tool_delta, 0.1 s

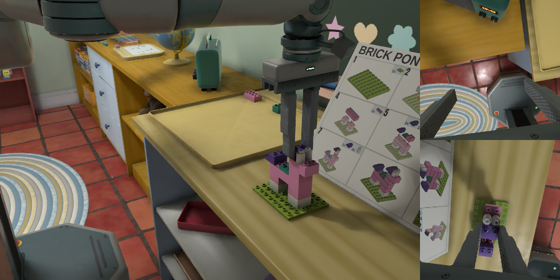R 149 318 667, 1 100 0, -90 1 -43, 30. L -254 125 1428, 0 100 0, 41 0 -91, 128. Base. Camera 442, -2 41 91, 100 5 0

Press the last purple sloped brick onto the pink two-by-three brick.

R500500503500499500513 L501501500 B500500500
